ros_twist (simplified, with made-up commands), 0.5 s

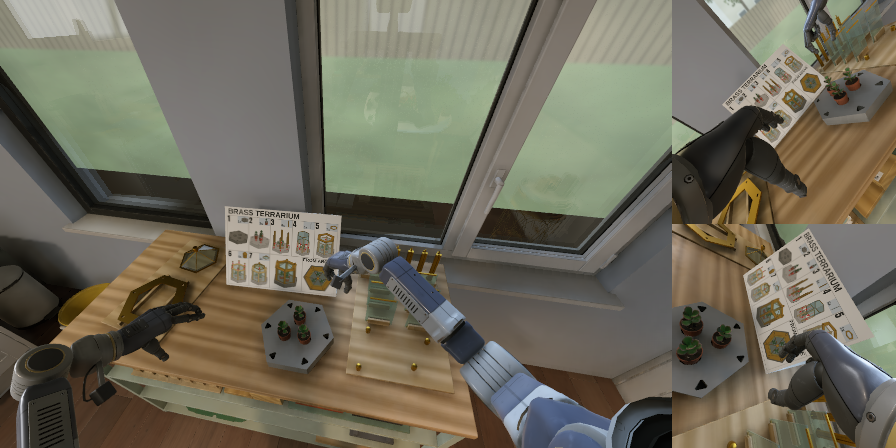R 569 -56 175, 0 0 -100, 80 60 1, 52, tips 15 13 124, 24 80 125, 6 80 125, -10 40 66, -22 39 59. L 446 354 174, 26 -22 -94, -72 60 -34, 96, tips 15 12 123, 21 -106 124, 4 -106 125, -13 -107 122, -28 -104 102. Base. Camera 118 -7 802, 75 -7 -65, -9 -100 0

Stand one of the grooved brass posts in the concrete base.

right_twist: {linear: {x: 0.060, y: -0.228, z: 0.047}, angular: {x: 0.00, y: 0.00, z: -0.58}}
right_gripper: {position: 0.051}
right_thumb: {thumb_x: 0.000, thumb_y: 0.000, thumb_z: 0.000}
right_index: {index_x: 0.000, index_y: 0.000, index_z: 0.000}
right_middle: {middle_x: 0.000, middle_y: 0.000, middle_z: 0.000}
right_ring: {ring_x: 0.000, ring_y: 0.000, ring_z: 0.000}
right_little: {little_x: 0.000, little_y: 0.000, little_z: 0.000}
left_twist: {linear: {x: 0.000, y: 0.000, z: 0.000}, angular: {x: 0.00, y: 0.00, z: 0.00}}
left_gripper: {position: 0.096}
left_thumb: {thumb_x: 0.000, thumb_y: 0.000, thumb_z: 0.000}
left_index: {index_x: 0.000, index_y: 0.000, index_z: 0.000}
left_middle: {middle_x: 0.000, middle_y: 0.000, middle_z: 0.000}
left_ring: {ring_x: 0.000, ring_y: 0.000, ring_z: 0.000}
left_little: {little_x: 0.000, little_y: 0.000, little_z: 0.000}
cmd_vel: {linear: {x: 0.000, y: 0.000}, angular: {z: 0.000}}
